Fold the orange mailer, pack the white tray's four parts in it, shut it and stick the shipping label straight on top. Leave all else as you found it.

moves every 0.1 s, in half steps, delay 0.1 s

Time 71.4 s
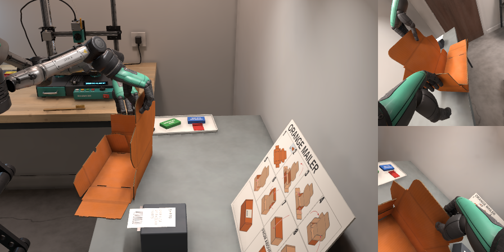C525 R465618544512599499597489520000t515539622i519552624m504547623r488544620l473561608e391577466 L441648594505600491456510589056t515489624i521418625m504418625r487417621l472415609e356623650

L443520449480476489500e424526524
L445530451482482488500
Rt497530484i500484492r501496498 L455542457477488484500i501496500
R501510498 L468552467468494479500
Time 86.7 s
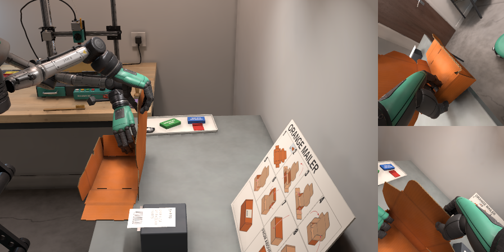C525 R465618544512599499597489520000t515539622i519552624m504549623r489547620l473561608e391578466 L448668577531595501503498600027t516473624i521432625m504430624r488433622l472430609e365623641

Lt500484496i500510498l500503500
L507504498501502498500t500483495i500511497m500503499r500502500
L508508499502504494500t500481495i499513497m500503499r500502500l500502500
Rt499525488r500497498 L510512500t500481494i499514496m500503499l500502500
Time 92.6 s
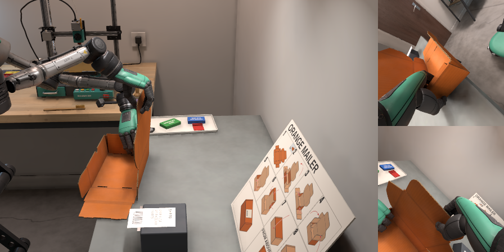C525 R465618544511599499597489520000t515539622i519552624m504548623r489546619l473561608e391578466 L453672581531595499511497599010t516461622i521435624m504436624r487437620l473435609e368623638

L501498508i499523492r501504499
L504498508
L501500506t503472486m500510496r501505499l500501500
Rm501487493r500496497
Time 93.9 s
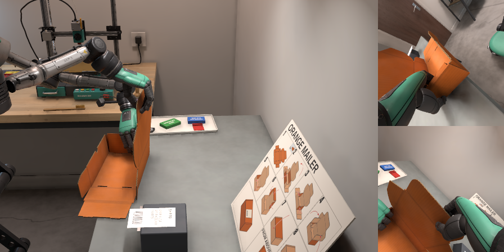C525 R465618544511599499597489520000t515539622i519553624m503548623r488545619l472561608e391578466 L453672582539592498511497599008t515460623i522437625m504438624r488439621l473439609e364624642

L500500500502502453500t500483493i499512496m500506497
L500502500502504456500t500484494i499511497m500505498
L500504500501504460500t500485494i499510497m500504498r500501500
L500510500501502470500
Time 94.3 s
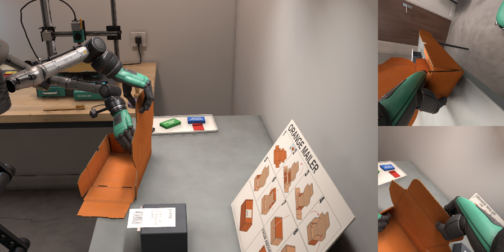C525 R465618544512599499597489520000t515539622i519553624m503548623r488545619l473561608e391578466 L454672582565576498512492599009t515462624i522438625m504439624r488440620l473439609e355627647

Rt497525488i500481490m502488493r501497498 L500518500501502483500t500486495
L499526502500502490500t498486495i499510497m501503499
L500532503m501502499
Ri498483492r500498498 L500534503t500484494m500500501
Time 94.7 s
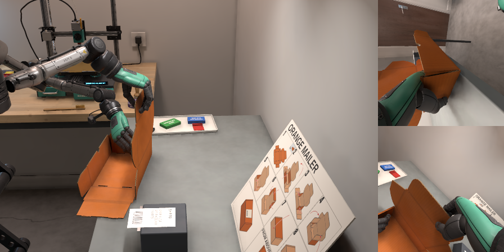C525 R464618544512599499597489520000t516539622i522553625m504548623r489544618l473561608e391578467 L454672581572570498511492599009t517463624i522438625m504440623r488441620l473439609e354628648

R505514497 L500534503
R507514498i497484493r500499499
Rt496526487i496486493
Ri497484492
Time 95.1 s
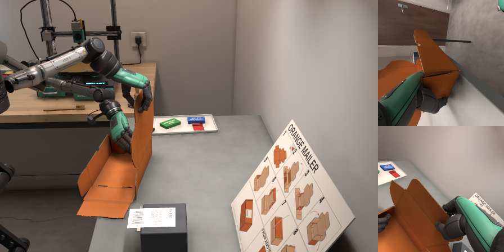C525 R464618544512599499597489520000t517539622i522553625m504548623r488544618l473561608e391578467 L454672581571571499510491599009t516463624i521439625m504439624r488441620l473439609e354628647

Ri498482491m501488492
Ri497484492 L500534503
Ri495487494 L500536503
L500538503
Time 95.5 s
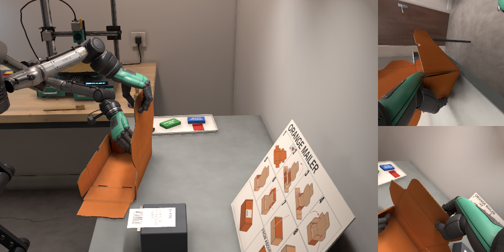C525 R464618544512599499597489520000t517539622i523553625m505548623r488544618l473561608e391578467 L454672581571571499510491599009t516463624i521439625m504439624r488441620l473439609e354628647

Rt495526487i496484492
L500538503499504492500
Rt495525488i498482491m501487492
R507514498i500479490
R507516498 L500538503
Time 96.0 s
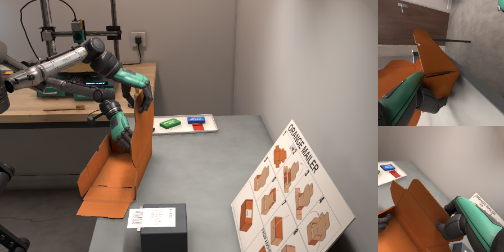C525 R464618544512599499597489520000t516540622i519553624m504548623r488544618l473561608e391578467 L454672581571571499510491599009t516463624i521439625m504439624r488441620l473439609e354628647

hold
Ri499481490m502488493r500499500
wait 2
R507516498i498482491 L500542503
L500546503
L500548503
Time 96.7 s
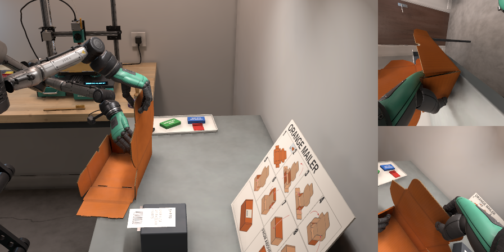C525 R464618544512599499597488520000t516539622i521553625m504548623r488544618l473561608e391578467 L454672581571571499510491599009t516463624i521439625m504439624r488441620l473439609e354628647

hold
Ri499481490m502488492
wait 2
R504512498t497514495i500490496m501494497 L500544503t503475488i499513495m500503498r500501500
R501508498t500501500i500500501m500500501r500500501 L500540503t504466481i499518492m501506497r500502500
R503508500t500499500i500501500m500501500r500501500l500501500 L500540503t505465481i499518492
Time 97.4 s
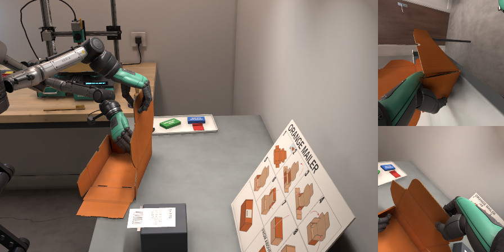C525 R463618544512599499597489520000t516539623i521553625m503548623r488544618l473561608e391578466 L454672581570571500509491599007t516462623i521440624m504440623r488441620l473439609e354628647

Rt499499499i499501499m500502499r500502500l500502500 Li499519493m500506498r500503499l500501500
Rt499498499i500502499m500502499r500503500l500503500 Lm500506498
R505498504t499498500i500502500m500503500r499504500l500503500
R496456502500500500500t499490501i500510500m500513501r499514502l500509500 Lt505466481i501518492
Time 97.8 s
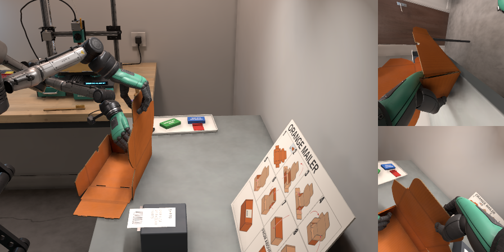C525 R463619544511599499597489520002t516536622i520556625m503550623r488547618l472563608e391578466 L454673581570571500510490599004t515461623i519441624m504441623r487442620l473440609e354628647

R477418497501502498500t499485502i500515501m500519502r499520502l500513501 Lr501502500
R435436492502504497500t499481502i500518501m500522502r500523503l501514501e480468464
R395486488504506495500t500481501i500518500m501516501r501519502l501515501
R373522489504506495500t500488500i501515499m501513500r501513501l501509500
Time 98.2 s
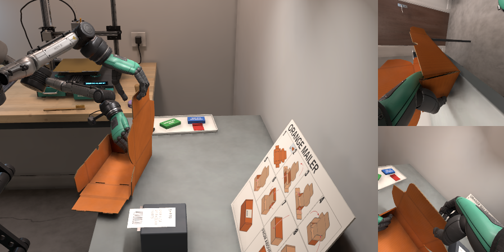C525 R453607543513599500597487518040t515519624i521575626m503572625r487570621l472579610e387573459 L454672581571570499510491599004t515461623i521442624m504442623r488443621l473440609e354628647

R373534493505504494500t500496500i501509499r500510500l500505499
R381554508503502493500i501504499m500504500l500500499e482520471
R393576525503498490500i500500499m500501500l500499499e495526491
R412594543502494488500i500498500l500499500e513538516
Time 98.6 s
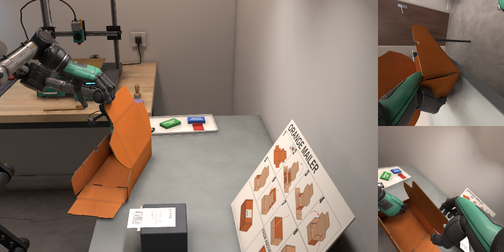C525 R428615542521598503597479515059t515512624i522588625m504583625r487582622l473586609e383577452 L454672581571570499510491599004t515461623i521442624m504441623r488442621l473440609e354628647

R428604552503492487500i500497501e522550533
R437614557503490487500i500496501e527564550
R441612558503490487500i500495501m500499500e525568558
R452614554502490488500i500495500e520570562
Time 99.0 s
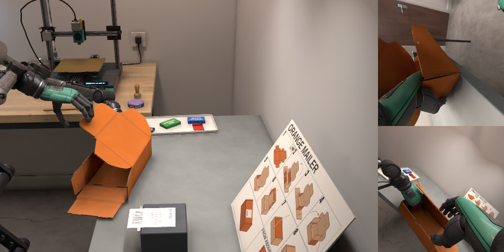C525 R412635552531595507593468520058t515512624i521586625m504584625r487583622l472585609e388589461 L454672581571570499511491599004t515461623i521442624m504441623r488442621l473440609e354628647

R467612548502492491500i500496500e512566556
R496608537501494496500t500499500i500499500m501495500e503556544
R522600527e499546530
R539582516m500499500e496532517
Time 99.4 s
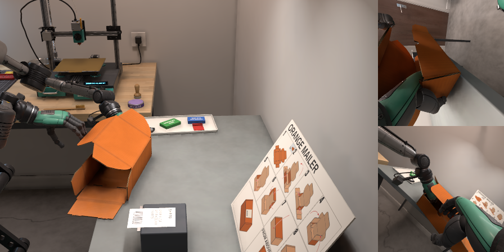C525 R406653560537592509590462523055t515512624i521582625m504583625r487583622l472586609e389598469 L454672581572570499510490599004t515460623i521442624m504441623r488442621l473440609e354628647

R544562509e498520509
R532534505m500501500e499508504
hold
R511504499
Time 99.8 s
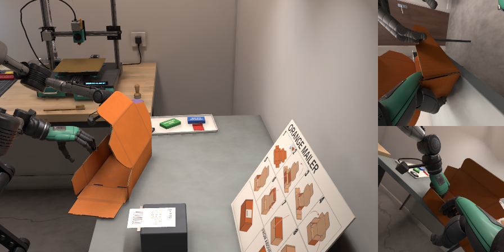C525 R412666562537593510589462524056t515511624i521582625m504582625r488582622l473584609e389603472 L454672581571570499510491599004t515461623i521442624m504441623r488442621l473440609e354628647

hold
Lt505469484i499515494m500505498r500503499
Rr499502500 L499536504t504474488i499513495m500503499
L499532504t503478490i499511496m500502499r500502499
R514504498 Lt503480492i500509497m500501500
R517502498r499502500 Lt503482493r500501500
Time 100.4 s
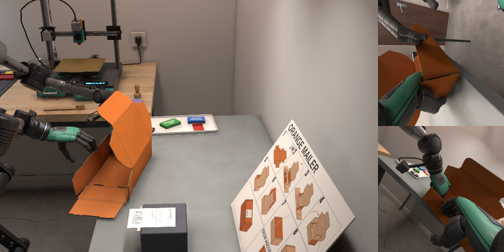C525 R412666562537593510589462524056t515511624i521582625m504583625r488582622l473584609e389603472 L454672581571570500510491599005t515461623i520442624m504441623r488442621l473440609e354628647

R518502497l500501499 L499532504t502483494i500508498m500501500
R521502496r499503500 Lt502484494i500507498
R522502495
R522502495r498503500l499502500 Lt502484494i500506498m500499500
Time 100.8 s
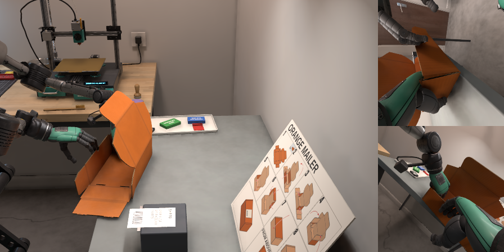C525 R414666562537593510589462524056t515511624i521582625m504582625r488582621l473584609e389603472 L454672581572570500509490599006t515463624i521442624m504441624r488443621l473440609e354628647

Rr498504500l499501500
Rl499502500
Lt501484494
Li500505498
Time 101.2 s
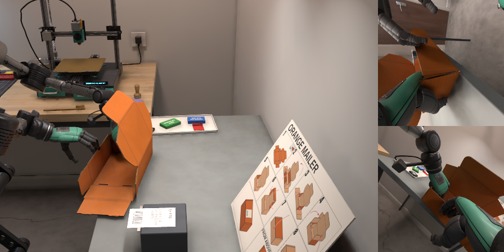C525 R415666562537592510589462524056t515511624i521582625m504582625r488582621l473584609e389603471 L455672582572570501509490599007t515463624i521442624m504440624r488443621l473440609e354628647

R513502500500502500500l499502500
R504504514501504496500m499501500r498505500
R498506532502506491500l499502500
R500508551503508487500e504528565
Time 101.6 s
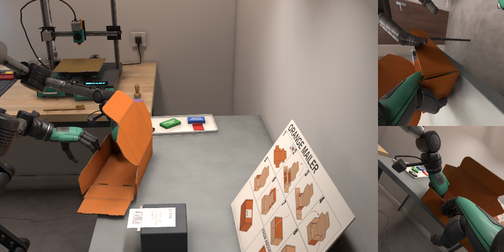C525 R415667564540591509589459522056t515511624i521582625m504582625r487585621l472586609e389605475 L455672582572570500509490599007t515463624i521442624m504440624r488443621l473440609e354628647

R504510565505510481500r500499500l500499500e504532582
R508510573505512478500m501500500r501499500l501499500e497536590 L499522502
R509512569503512480500r501498500l501499500e491536588 L500512503
R517506552504510483500r501498500 L502508501
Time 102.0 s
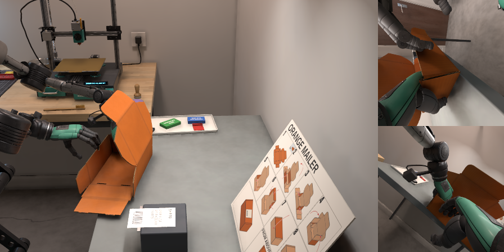C525 R415668576552585508584447515056t515511624i521582625m504582625r486584621l472585609e389612493 L455672581571570499510491599007t516463624i521441624m504440624r488443621l473440609e354628648

R525504533502506488500r501499500 L502504501
R524502514502502494500 L502502501500504500500
R520500503 L503502500501506508500t500487496i499508498r500501500
R521500496 L501502496502506514500
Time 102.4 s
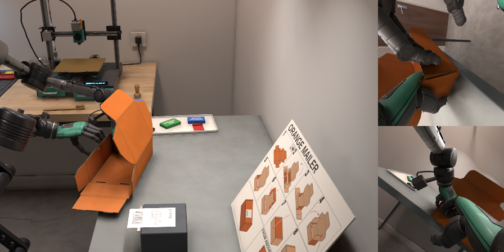C525 R419669583559581508580441511056t515511624i521582625m504581625r487581621l473585609e388614498 L455672582571571498512490599006t516462623i521440625m504440624r488442621l473440609e355627647

R519500495m499501500 L498500496503506515500t501486495r500502499
R517502495r500504500 Lt503486494i500507497
Rm499502501 L493504497501504506500t503484494i500508497m500502500l500502500
Rm500503501r500505500 L491504498
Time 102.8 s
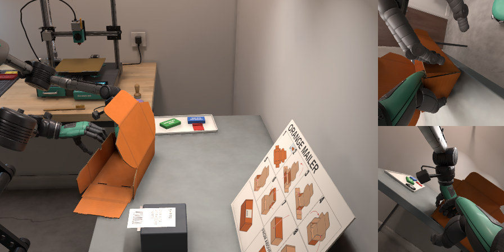C525 R421669582559580508580440510055t515511624i521582625m504580625r488580621l473585609e388614498 L456672582566576498515490598007t514463624i521441625m504440624r488443621l473440609e358626646

Lt504483494r500500501
R505502497m500504500r499506501 L493504499t503487496i500506498r500500501
R497502498 L498502499t501496499i500502500r500500499
R488502498 L502500501t500501500i500499500m500499500r500500499l500499500
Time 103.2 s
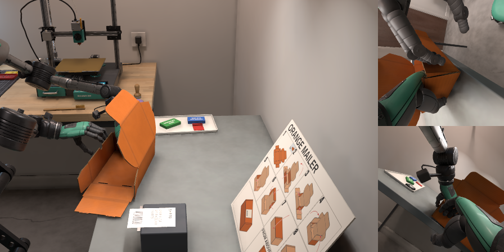C525 R421669582559580508579440510056t515511624i521582625m504581625r488581622l473585609e388614498 L456672582565576498516490598006t514463624i521442625m504441624r488443621l473442609e358626646

R489500501 L502500501t500501500i500499500m500498500r500498500l500498500
R493500499m500499500 L503500500499500502500t500501500i500498500m500497500r500498500l500497500
Rr500498499 L511500493498504516500t500501499i500498499m500497500r500497500l500496500
Rr500497499 L517498488496508530500t500506499i500495499m500494500r500493500l500492500
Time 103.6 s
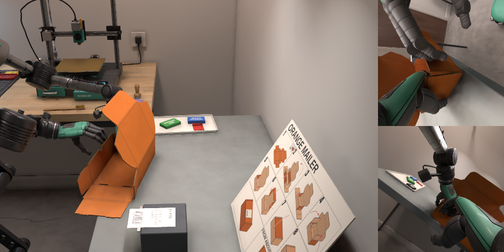C525 R420669583559581508580441511057t515511624i521582625m504584625r487586622l473585609e387615498 L456672582564577497516490598012t514466625i521438625m504439624r488442621l473440609e359626645

Rm500499500 L516496487499506540500t500514499i500488500m500488501r500489501l500490500
L506498489502500540500t500514499i500488500m500491501r500489501l500490500
R500500500 L501500493504498537500t500509500i500490500l499492500
L498502496503498531500t501501500i500496500r500496500
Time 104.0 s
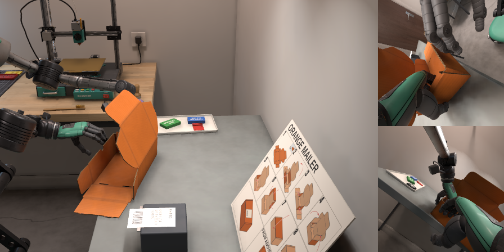C525 R420669582558581508580441511056t515511624i521582625m504583625r487583621l473585609e387615497 L458672580544590495521496598036t514478624i521427625m504428625r487431621l473430609e369622637

L498506499501500518500t501498501i500503501
L500508500
L500512500502500501500t501492499i500502500m500501500r500502500l500503500
L500514500t501483497i500505499m500504500
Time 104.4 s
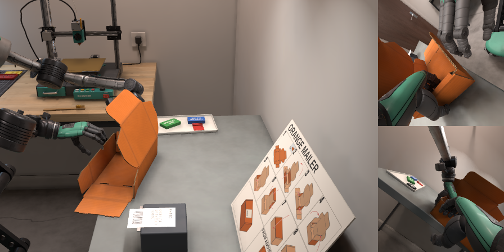C525 R420669582558581508580441511056t515511624i521582625m504583625r487583621l473585609e387615497 L458673579531595495521498598040t515481624i521424626m504427625r487427621l472425609e374620632

L500516503t502478495i500508498m500505499
Lt502480496
L500514500t502483496r500502500l500501500
Lt501490498i501504500
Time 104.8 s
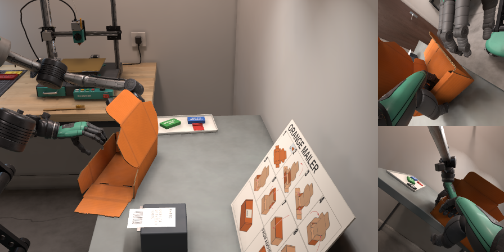C525 R419669583558581508580441511056t515511624i521582625m504583625r487583621l473585609e387615497 L458673580530595495521498598030t515474624i520427624m504430625r488429621l472428609e374620632

Lt501496499i501500501m500501500l500501500
Lt501499500i501497501m500499500
R503500500 Lt500501500i501496501
Lt500502500i501495501
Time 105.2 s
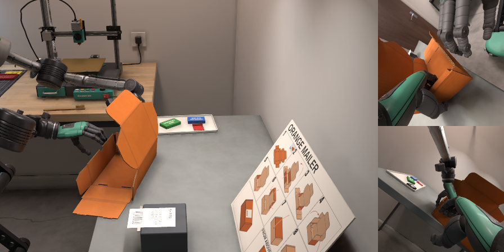C525 R419669582558581508580441511056t515511624i521582625m504583625r487583621l473585609e387615497 L458673579530595495521498598028t515473623i520430624m504430625r488431621l472429609e374620632

Lt500500501i501497501m500501500r500502500l500502500
hold
Lt500500501
Lr500501500l500501500
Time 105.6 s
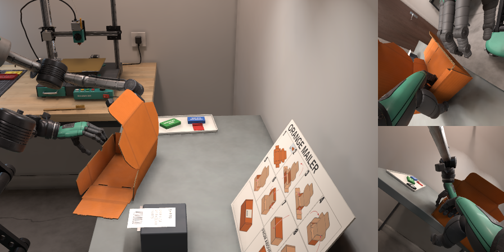C525 R420669582558581508580441511056t515511624i521582625m504583625r487583621l473585609e387615497 L458673579530595495521498598030t515475625i520430624m504430625r488433621l472431609e374620632

Lm500501501
Lt500501500
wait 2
Lt500503500i501498502m500497500r500494500l500494500
Lm500496500
Li501497502
